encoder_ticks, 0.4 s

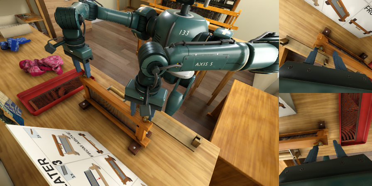R joints 105 36 -93 82 -79 98 -138, 519 -193 183, 0 0 -100, 8 -100 0, 49. L joints 116 25 -112 77 116 -86 65, 529 135 182, 0 0 -100, 31 -95 0, 50. Torso joints 265. Base. Camera 753 252 537, -60 -37 -71, -60 79 9
3243,2456,990,2983,1155,3162,482,49,3372,2330,772,2927,3363,1073,2784,50,265,0,0,2048

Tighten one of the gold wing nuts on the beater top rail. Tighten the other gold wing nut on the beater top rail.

3239,2425,997,2953,1151,3158,447,28,3383,2344,751,2916,3372,1078,2792,28,263,0,0,2048
